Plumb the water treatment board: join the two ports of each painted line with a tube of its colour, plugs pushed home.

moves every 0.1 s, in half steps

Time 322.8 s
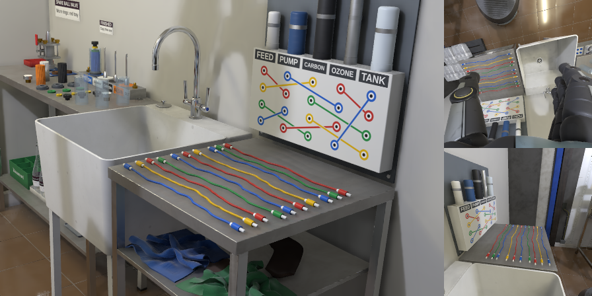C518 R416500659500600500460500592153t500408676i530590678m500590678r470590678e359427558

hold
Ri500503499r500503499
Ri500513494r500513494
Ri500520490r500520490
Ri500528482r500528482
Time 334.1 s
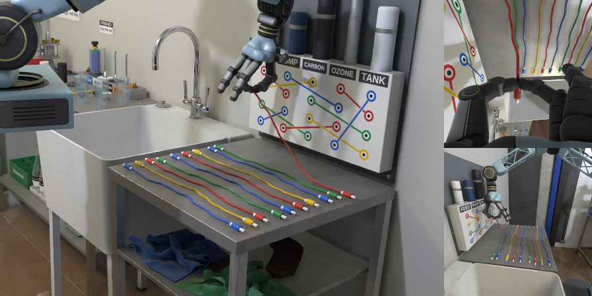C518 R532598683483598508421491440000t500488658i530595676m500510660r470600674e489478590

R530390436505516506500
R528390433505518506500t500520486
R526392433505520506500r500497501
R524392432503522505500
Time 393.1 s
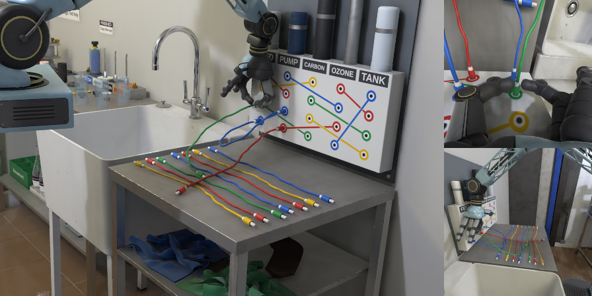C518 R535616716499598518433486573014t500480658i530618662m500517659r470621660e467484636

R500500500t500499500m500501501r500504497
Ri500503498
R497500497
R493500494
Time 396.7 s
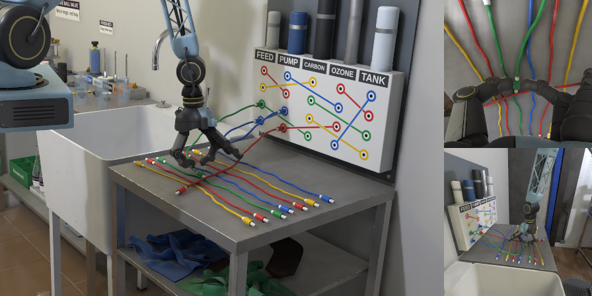C518 R492647643510599498586492551016t500479658i530625657m500518660r470625657e448469638

R502532499
R500524500
R498514499
hold
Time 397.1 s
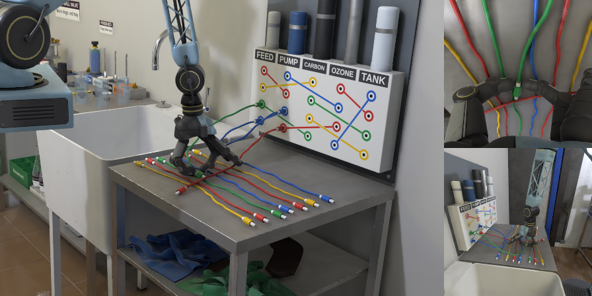C518 R492652642510599498585492552014t500481656i530625657m500518660r470625657e453472638

hold
R501506502
Rm500498500
Rt500498502m500495500
R503506503m500495500
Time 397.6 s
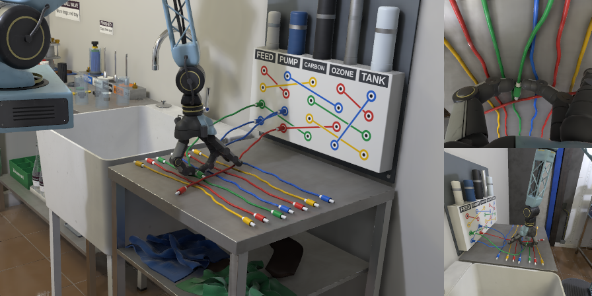C518 R492652642510599498585492552012t500480656i530625657m500515660r470625657e453472638

Rm500495500
Rm500495500
Rm500495500
Rm500499499
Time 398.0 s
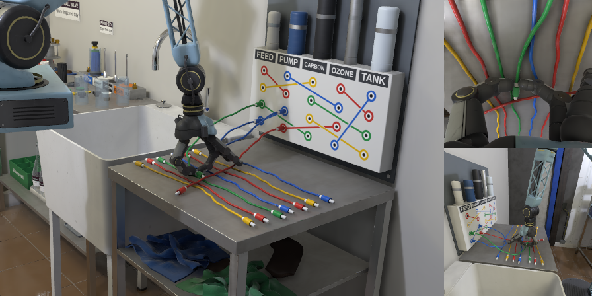C518 R492652642510599498585492552007t500480656i530625657m500510661r470625657e452472639

R501500502t500505499i500497503m500491495r500498501
R501492502t500513495i500493506m500481487r500495504
R500480500t500519490i500493506m500472479r500493506
R499468498t500521488i500492506m500472478r500493505e468478501
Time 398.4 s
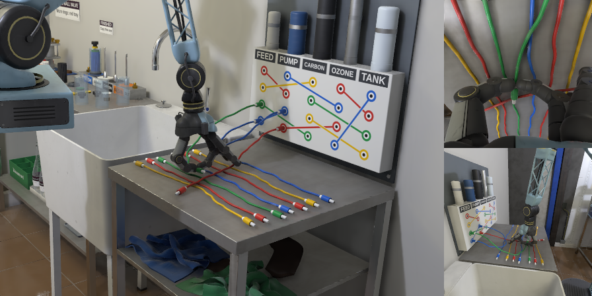C518 R493649643510599498585492552000t500483656i530619662m500507658r470616665e451471638

R498458499i500492506m500471477r500494504e457472504
R499454502t500520488i500492506m500470477r500495503e458470502
R502470501t500521487i500492505m500469476r500499501e473480500
R501490498i500492505m500469475
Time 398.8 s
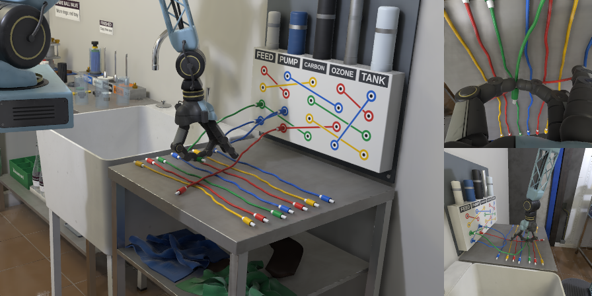C518 R492641643510599499585492552000t500484657i530609669m500507660r470606672e443465638

Rt500522486i500492505m500468474r500503498
Ri500492505
hold
R505486497500492500500
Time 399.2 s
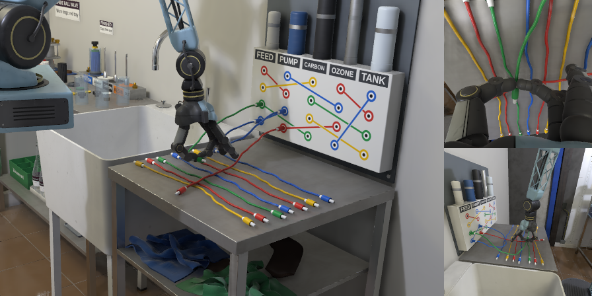C518 R493641643510599499585492552000t500485658i530601674m500507660r470605672e443465638

R513462491502480501500
R520436483504468499500
R525416472506456500500
R519426466506450500500e505440407
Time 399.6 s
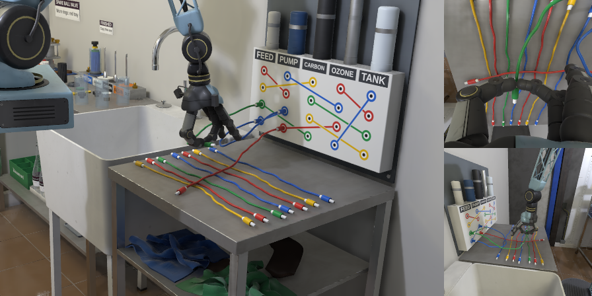C518 R497626638511599505567489573000t500485658i530600675m500507660r470605672e443454625

R506456460505450497500e514458419
R497480460505452497500e525472424
R511490470505452497500e535486431
R530496484507452496500e542500442
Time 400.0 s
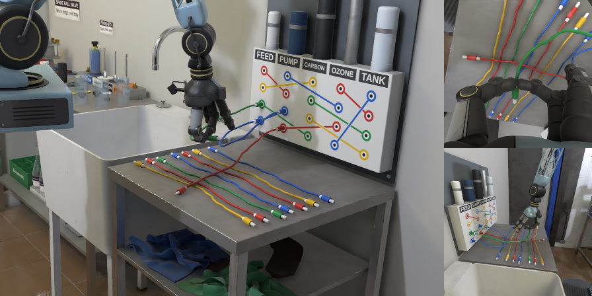C518 R499622631510599513535484592000t500485658i530600675m500507660r470605672e448447608

R540502493507452496500e545508453
R546502499507450498500e549512456
R550500500509446498500e552516451
R556500500511444499500
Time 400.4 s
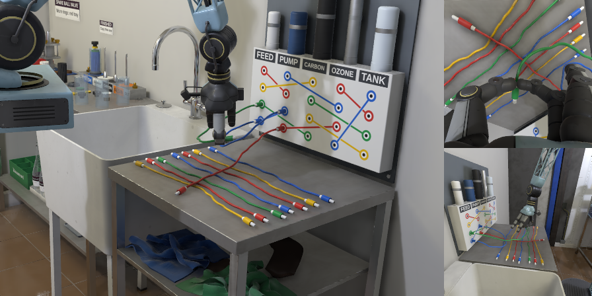C518 R509622631505597522497479598000t500485658i530600675m500507660r470605672e458450598

R566500503511436499500
R579500509513430500500
R590500519514428502500
R600500530513436504500
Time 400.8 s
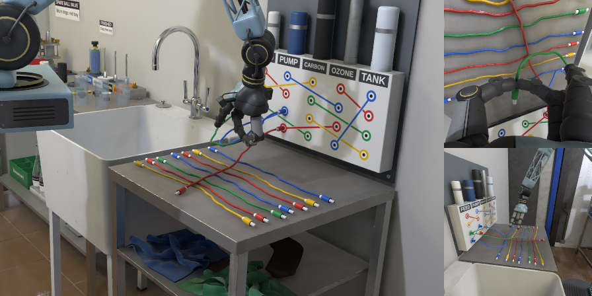C518 R527622634491595529449470580000t500485658i530600675m500507660r470605672e472458588

R602504549511460505500
R601508568508482507500
R600512578508494509500
R597518579510498509500e560594530
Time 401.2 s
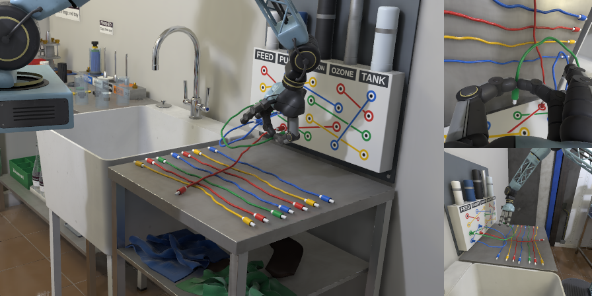C518 R549623649480592533440462570000t500485658i530600675m500507660r470605672e487475591

R590528575510500509500e558602530
R579536570510500509500e554606529
R556542563
R533544556
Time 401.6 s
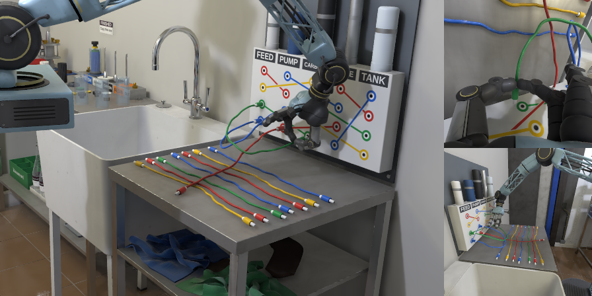C518 R564632663474589537442455567000t500485658i530600675m500507660r470605672e498497598

R509526553
R496506547
R494496527
hold
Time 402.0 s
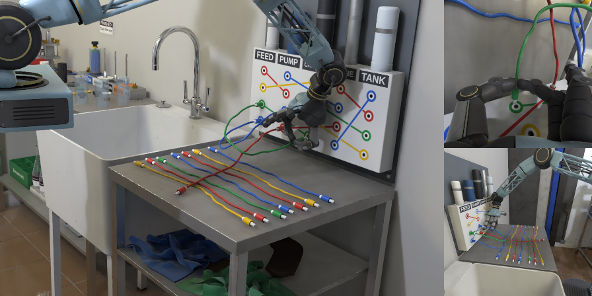C518 R564633671475589537442455568000t500485658i530600675m500507660r470605672e499503603

hold
hold
R502496507502500501500
R506496514
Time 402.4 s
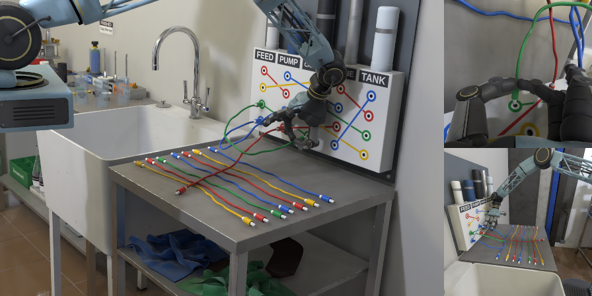C518 R564633671475589538442455567000t500485658i530600675m500507660r470605672e499503602

R509500513
R507504511
R506504508
R507502506499500498500
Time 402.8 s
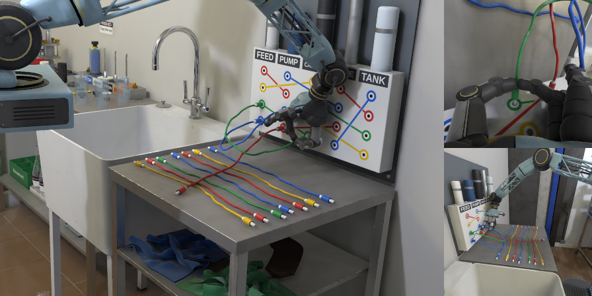C518 R566634674475589538442455567000t500485658i530600675m500507660r470605672e499505604

R507492504493500494500
R508482500490500491500
R508482500t500522485i500499500m500467473
R508490500497500497500
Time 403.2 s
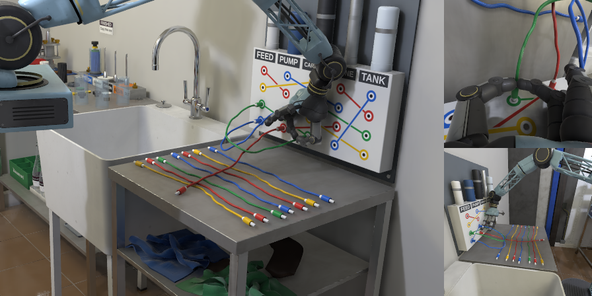C518 R567632673479592534440460570000t500485659i530599675m500507661r470605672e497503606

Rt500523484i500499500m500466472
Ri500498501
R505494504
R506492502t500523483i500497501m500465470
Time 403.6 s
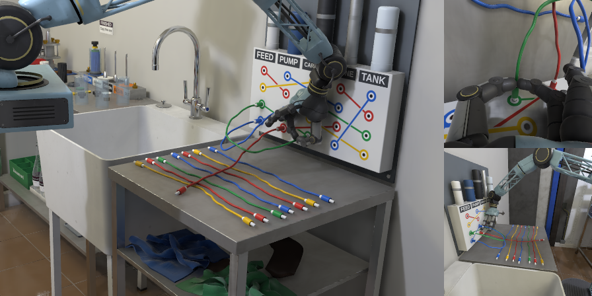C518 R567632673479592533440461570000t500485659i530597676m500507662r470605672e497503607

R506486500499500498500
R510484503500500494500
R512486508505498489500
R512490508513496485500
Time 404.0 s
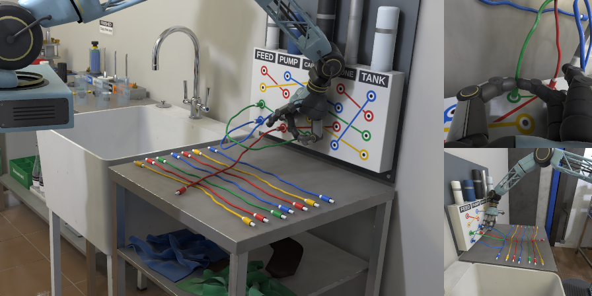C518 R568631674482592534437463568000t500484660i530595676m500507662r470604673e496501607

R516488509515494484500
R521486513512496487500
R524484518
R520486516
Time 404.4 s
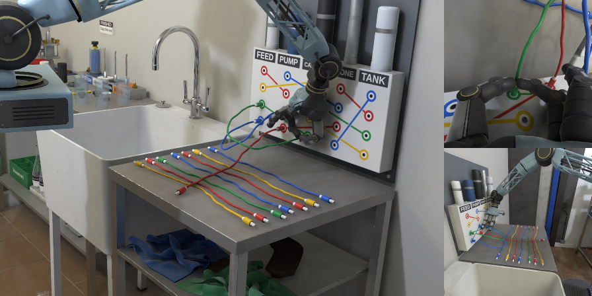C518 R569630674487591539434463565000t500484660i530595676m500507662r470603674e497499603

R519490514
R519492514
R519494514
R514496510503500497500
R508496507500500500500
R505496504497502503500
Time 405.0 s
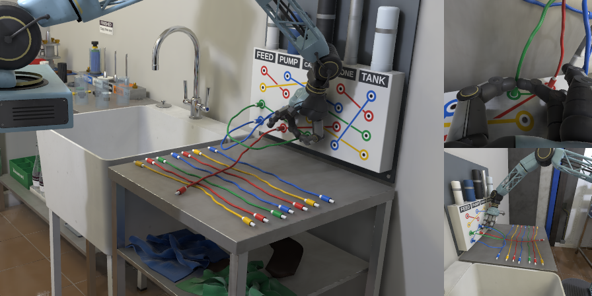C518 R569630674486591538434463565000t500484660i530595676m500507662r470603673e497499603

R504498501494504505500
R504500499495504503500
hold
R502500501500502500500
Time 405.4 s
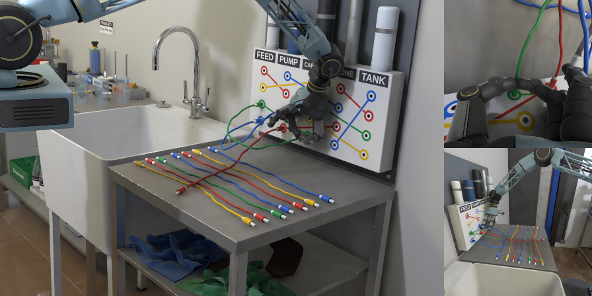C518 R569630674484592535436463568000t500484660i530595676m500507662r470605673e497500605

hold
Rt500525482i500499500
Rt500521485i500504498m500470475r500505497
Rt500509492i500516492m500488488r500512492
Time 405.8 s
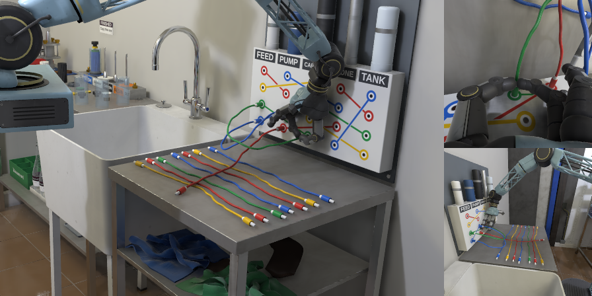C518 R569630674484592535437463568000t500485660i530595676m500507662r470605672e496500605

Rt500498497i500523487m500506497r500520484
Rt500495498m500511498r500519485
Rt500494499i500513490m500512499r500518486
R499492502i500510491r500517485
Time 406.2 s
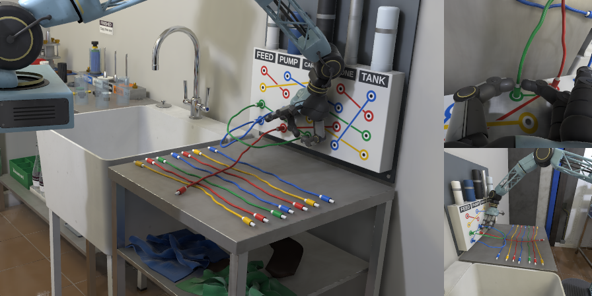C518 R569631673485593534437464569014t500481657i530618663m500518659r470610669e496500606

Rt500498500i500511490m500503500r500518484
Ri500510491m500499501r500520483
R495492503i500508493r500522482
R491492502r500521482
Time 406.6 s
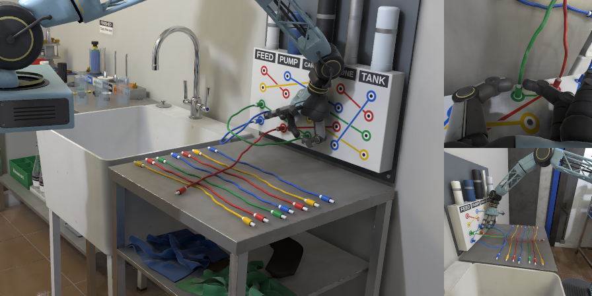C518 R570632673485593534437465569016t500479657i530627655m500518660r470612667e496500606

R484486497r500521482e496484493
R476480491r500525477e493474488
R468464474i500502498r500525477e490456472
R463446456i500501498r500528473e484436456
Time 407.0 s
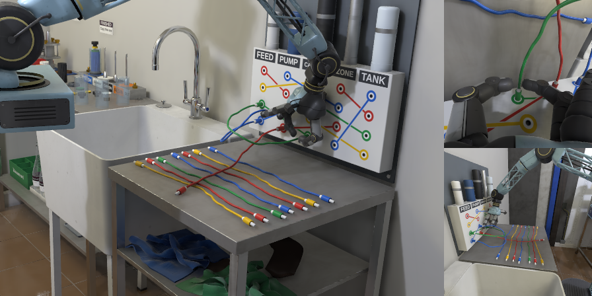C518 R566629668486593533438466571015t500479657i530627655m500518660r470612667e494495605

R448436435502494499500r500531470e471414452
R430444419497492497500i500501498r500528472e456404458
R422468406487494494500i500503496r500500499
R420486405481498492500i500502498r500491510
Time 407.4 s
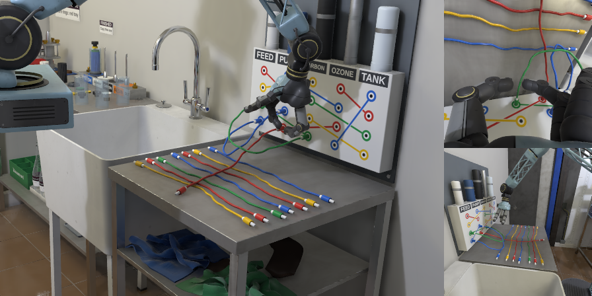C518 R551619650490596526435474571015t500479657i530623659m500518660r470633648e484475598

R419494403483504493500i500502498
R418498403487510496500
R456506410490530499500r500497502
R507516429491554502500r500498502e489492509
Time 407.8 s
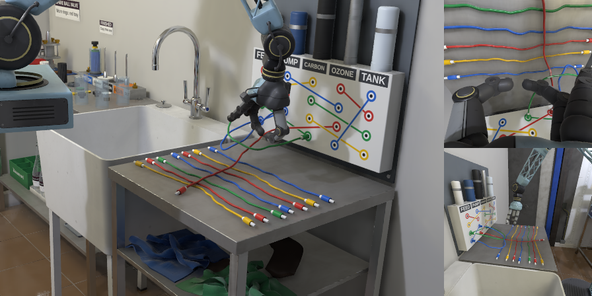C518 R539620630497598519447482583015t500479657i530621660m500518660r470625657e474461593

R546524445493568502500e504516528
R564526454493572502500
R572524455493572502500
R573524457493572502500
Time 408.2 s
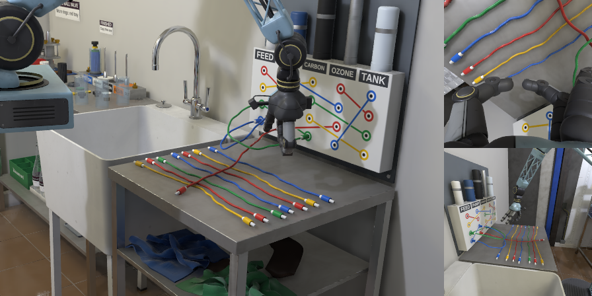C518 R553625620504599514499486599015t500479657i530621660m500518660r470625657e476467600

R573526459493574502500
R573526459493574502500
R573524459495572503500e523560549
R570524460495568503500
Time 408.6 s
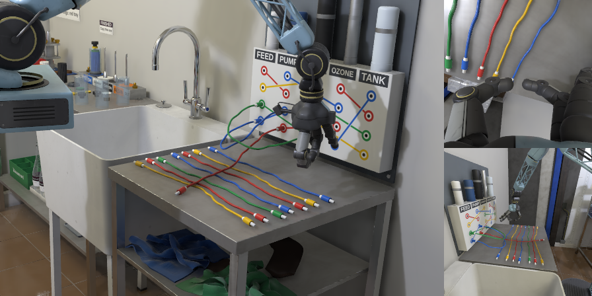C518 R569631611507600507553490584015t500479657i530621660m500518660r470625657e482478609

R560520466497560503500
R548516472497550503500
R528510481498530501500
R510504495
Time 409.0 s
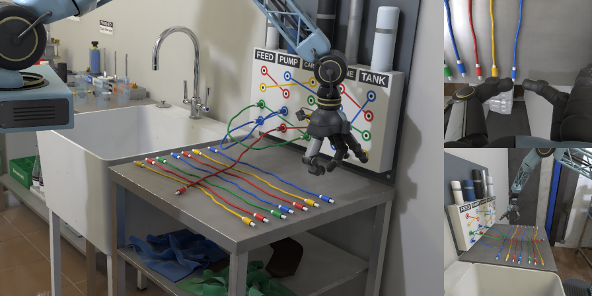C518 R578634606506600503576493565015t500479657i530621660m500518660r470625657e486489614

R502500499501502498500
hold
hold
R496514499498508501500
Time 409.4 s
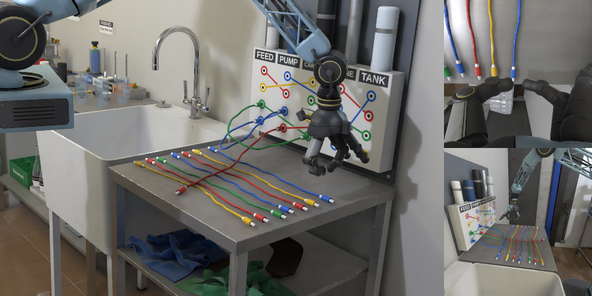C518 R578634605506600503577493563015t500479657i530621660m500518660r470625657e487489614

R494534498494522505500
R494552498492530506500
R496558499493532504500e509560540
R496554499495524503500
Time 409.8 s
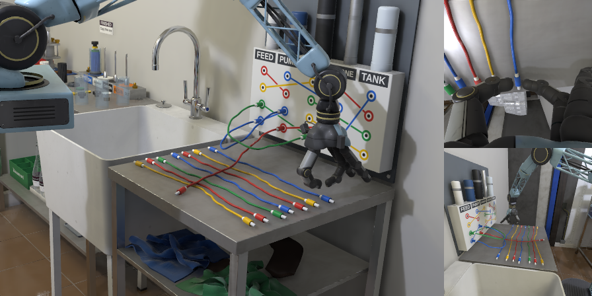C518 R577645605502600498589499545015t500479657i530621660m500518660r470625657e488499621

R496546499498512501500
R500536500
R500526500
R498516499500500500500
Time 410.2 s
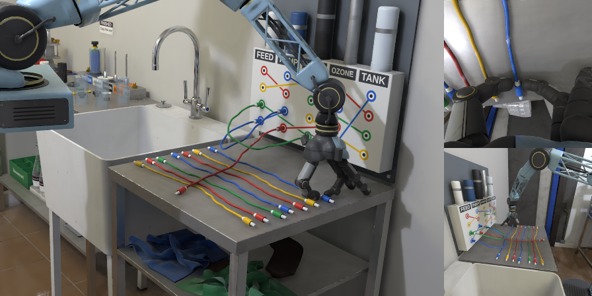C518 R577652605502600497590500543015t500479657i530621660m500518660r470625657e490506622

R498508499
hold
Ri500504496
hold
Rt500504500m500496500
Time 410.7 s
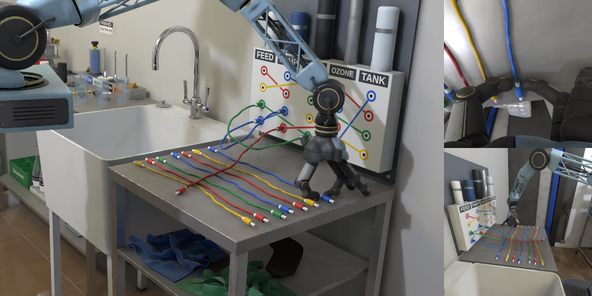C518 R577652605502600497590499543015t500480657i530621660m500518660r470625657e491506622

Ri500503497m500495500
R496502499t500504500
Rt500500501m500499501
Rt500504498i500502498m500492496r500498501
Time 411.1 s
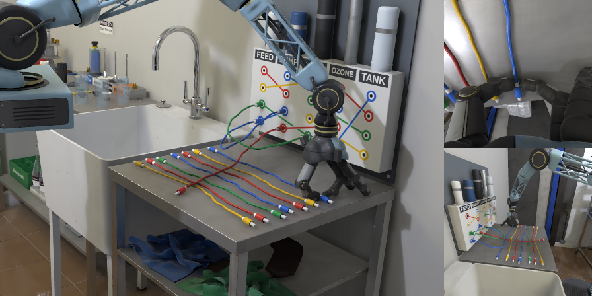C518 R576652605502600497590499543009t500483657i530621660m500514660r470625657e490506622

Rt500511493i500499501m500480487r500495504
R500498500t500518488i500495504m500471478r500493506
R500490500t500518489i500491507m500474482r500492506
R500480500i500491507m500474483r500492506
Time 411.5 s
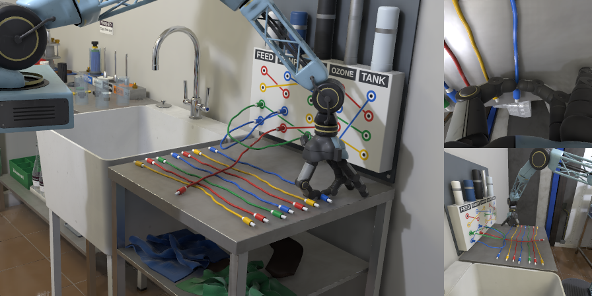C518 R576652605502600497590499543001t500485656i530619662m500509657r470620661e490505622

R500470500t500515492i500492506m500478487r500492506
R500460500t500512494i500492505m500482490r500492505
R500452500t500510496i500492505m500486493r500492505e484472504
R500464500t500508497i500494504m500489495r500492505e488482505
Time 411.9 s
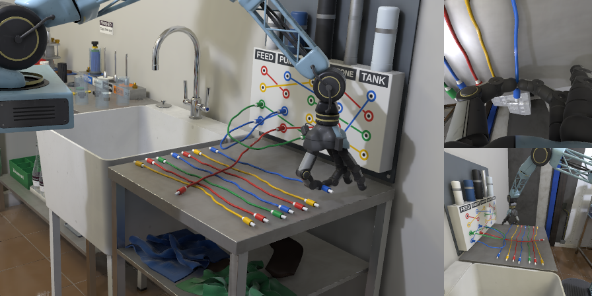C518 R576644605502600497590499543001t500486657i530607670m500509659r470608669e488500622

R500484500t500506498i500496502m500492497r500492505
Rt500504498i500500499m500495498r500497502
Ri500505497m500495498r500504498
Rt500504498i500507495r500508495
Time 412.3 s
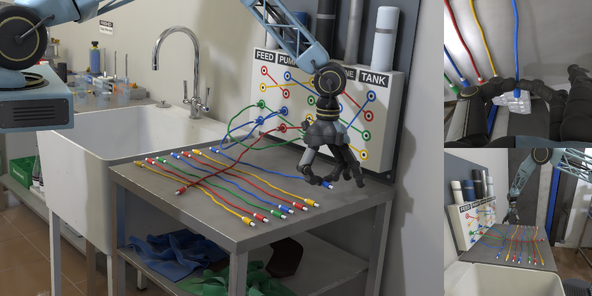C518 R576642605502600497590500543002t500485658i530606671m500510660r470603672e487499622

R499490498500496500500i500507496r500509494
R498466491502484499500i500504497r500507495
R496438486503470497500i500504497
R494410479504458493500r500503498
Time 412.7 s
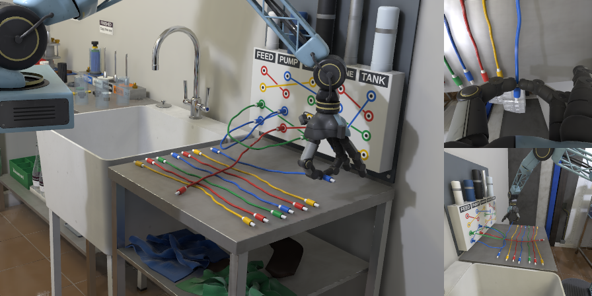C518 R576635603504600498585498553002t500485658i530612667m500510660r470612666e485492619

R491398481506446493500i500503498r500502498e468406447
R487398488507434496500r500503498e468410440
R482416503507426498500i500502498
R475446520505424497500i500501499
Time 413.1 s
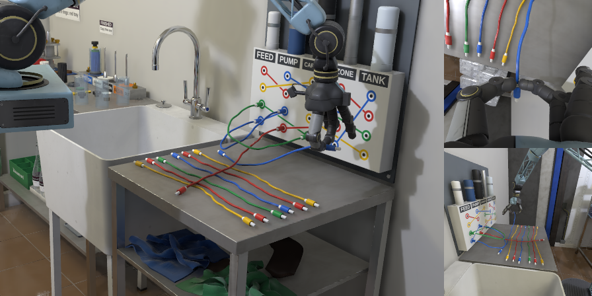C518 R573614601507600506550491586002t500485658i530615665m500510660r470616664e478472606

R471474535502424499500i500502499r500501499
R469496549502424501500i500502499r500501499
R466512557501422502500e503496484
R469522564504422501500i500502498e511508491
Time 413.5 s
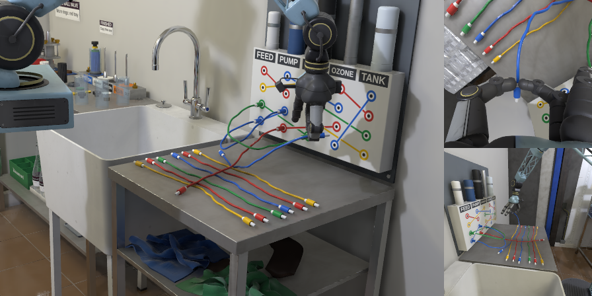C518 R566611611503599511493490599002t500485658i530616664m500510660r470617663e477467599

R478530575510426503500
R497538589519430508500
R519542591526442512500
R539542580529464515500
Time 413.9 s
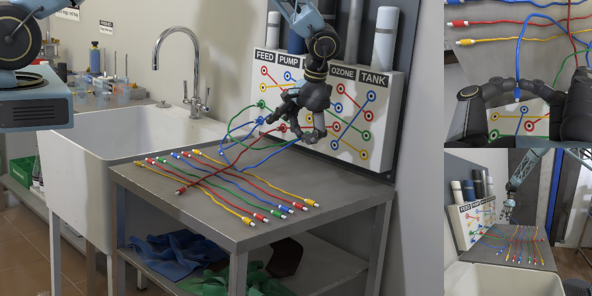C518 R565619630490597521445477580002t500485658i530616665m500510660r470617663e486476595

R550538571530484517500
R554538564526492518500e567610484
R554542556521496515500e556612500
R548540550514498508500e541598504
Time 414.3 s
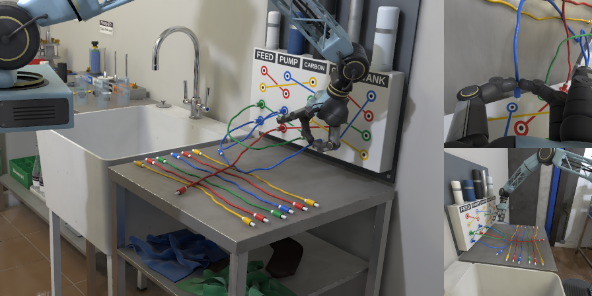C518 R575627644476590536441457569002t500485658i530616665m500510660r470617663e501499592

R540532535
R525520520i500505496
R510510509
hold
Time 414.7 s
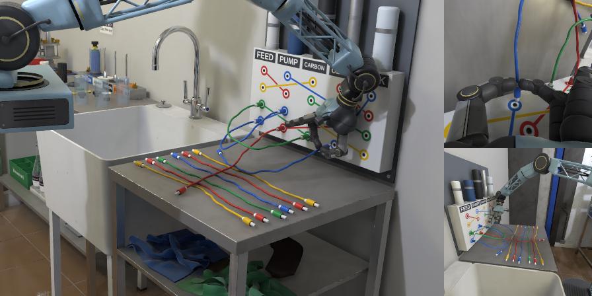C518 R581632650474589538442454567002t500485658i530618663m500510660r470617663e504511594

Ri500501499r500499501
hold
R502500501r500498502
R511496499i500499501
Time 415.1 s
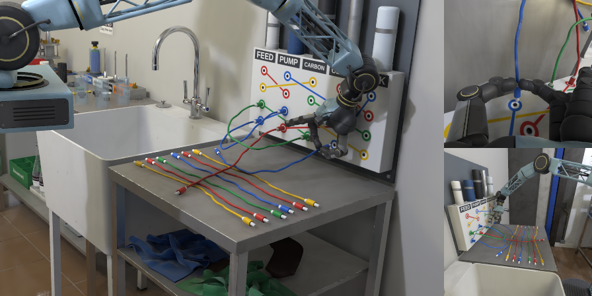C518 R581632650475589538442454567002t500485658i530619662m500510660r470616664e504510594

R518494501i500498502
R517498505
R510504509i500500499
R505506510
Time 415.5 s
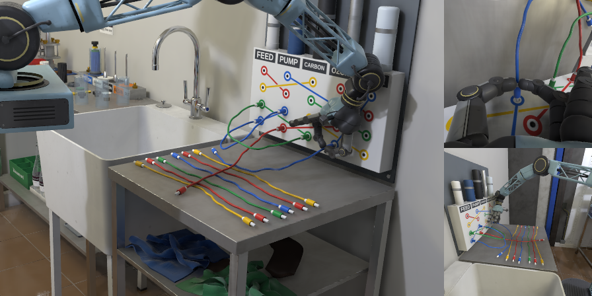C518 R584632651475589538442454567002t500485658i530617663m500510660r470615665e505514594

R504504507499500498500i500501499
R508496509493500494500i500497502
R507490511490500491500t500505497m500493496
R507492511492500491500i500496503m500492496
